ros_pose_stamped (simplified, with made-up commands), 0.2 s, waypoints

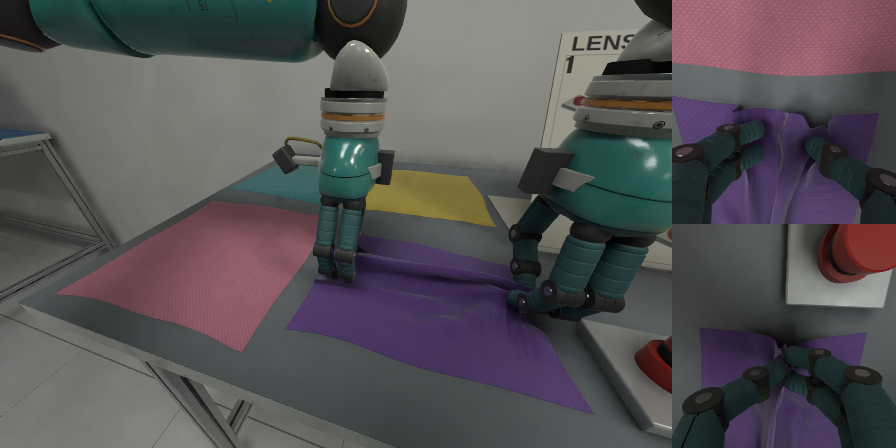R 397 -94 36, -1 0 -100, -99 -15 1, 0, tips 0 -7 143, 12 9 146, -12 7 144. L 405 95 21, -4 0 -100, 100 4 -4, 35, tips 0 27 145, 12 -25 147, -12 -25 147. Base. Head 20 32. Camera 189 31 208, 80 29 -53, 34 -94 0
right_pose: {position: {x: 0.3973, y: -0.0935, z: 0.0357}, orientation: {x: 0.758, y: -0.652, z: -0.004, w: 0.004}}
right_gripper: {position: 0.0000}
right_thumb: {thumb_x: 0.0000, thumb_y: -0.0070, thumb_z: 0.1429}
right_index: {index_x: 0.0115, index_y: 0.0090, index_z: 0.1456}
right_middle: {middle_x: -0.0115, middle_y: 0.0065, middle_z: 0.1444}
left_pose: {position: {x: 0.4052, y: 0.0949, z: 0.0206}, orientation: {x: -0.694, y: -0.720, z: 0.012, w: 0.014}}
left_gripper: {position: 0.0346}
left_thumb: {thumb_x: 0.0000, thumb_y: 0.0271, thumb_z: 0.1453}
left_index: {index_x: 0.0115, index_y: -0.0245, index_z: 0.1468}
left_middle: {middle_x: -0.0115, middle_y: -0.0246, middle_z: 0.1467}
base: {forward: 0.0000, left: 0.0000, turn_left: 0.000}
head: {pan: 0.348, tilt: 0.559}

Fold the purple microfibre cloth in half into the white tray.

right_pose: {position: {x: 0.3975, y: -0.0935, z: 0.0356}, orientation: {x: 0.758, y: -0.652, z: -0.004, w: 0.004}}
right_thumb: {thumb_x: 0.0000, thumb_y: 0.0019, thumb_z: 0.1387}
right_index: {index_x: 0.0115, index_y: -0.0008, index_z: 0.1416}
right_middle: {middle_x: -0.0115, middle_y: -0.0003, middle_z: 0.1414}
left_pose: {position: {x: 0.4045, y: 0.0940, z: 0.0250}, orientation: {x: -0.694, y: -0.720, z: 0.011, w: 0.009}}
left_gripper: {position: 0.0356}
left_thumb: {thumb_x: 0.0000, thumb_y: 0.0272, thumb_z: 0.1454}
left_index: {index_x: 0.0115, index_y: -0.0251, index_z: 0.1469}
left_middle: {middle_x: -0.0115, middle_y: -0.0249, middle_z: 0.1468}
base: {forward: 0.0001, left: 0.0000, turn_left: 0.000}
head: {pan: 0.346, tilt: 0.558}
